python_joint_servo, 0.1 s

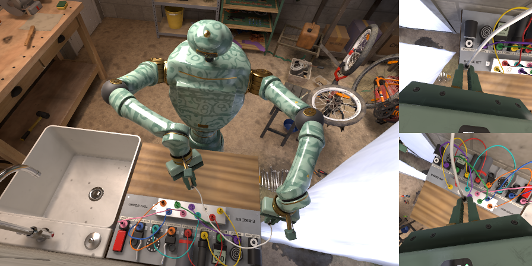R joints 123 16 -101 82 125 -80 50, 576 -2 290, 35 26 -90, 62 -78 1, 11. L joints 118 32 -115 59 138 -95 44, 641 294 213, 14 -1 -99, -13 -99 0, 11. Torso joints 319. Base. Camera 823 40 997, -55 -5 -83, -13 99 3
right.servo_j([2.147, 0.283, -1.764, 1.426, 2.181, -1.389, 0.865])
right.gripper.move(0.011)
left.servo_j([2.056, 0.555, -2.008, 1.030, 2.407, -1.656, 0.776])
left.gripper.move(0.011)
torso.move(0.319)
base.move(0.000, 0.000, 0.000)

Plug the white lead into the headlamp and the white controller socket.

right.servo_j([2.085, 0.258, -1.764, 1.504, 1.959, -1.206, 0.930])
right.gripper.move(0.000)
left.servo_j([2.063, 0.596, -1.996, 1.122, 2.240, -1.465, 0.813])
left.gripper.move(0.000)
